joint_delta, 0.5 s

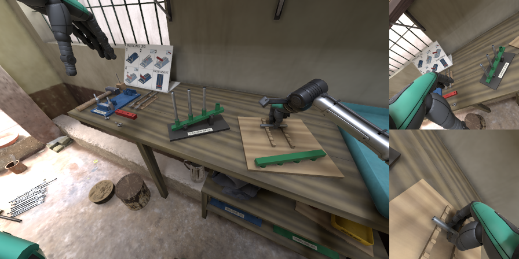R joints 71 38 -55 86 40 -75 30, 660 -207 885, 2 -14 -99, 100 9 1, 7, tips 15 35 124, 24 57 126, 6 58 125, -10 40 59, -21 40 54. L joints 129 76 -74 113 91 -98 37, 439 312 1181, 0 0 -100, -100 0 0, 96, tips 15 12 123, 21 -106 124, 4 -106 125, -13 -107 122, -28 -104 102. Torso joints 204. Base. Camera 164 19 1259, 73 18 -66, 20 -98 -4

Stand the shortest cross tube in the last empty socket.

R521494531494548477485493t502515495i498491496m500494498r500501497l500501498 B500500500
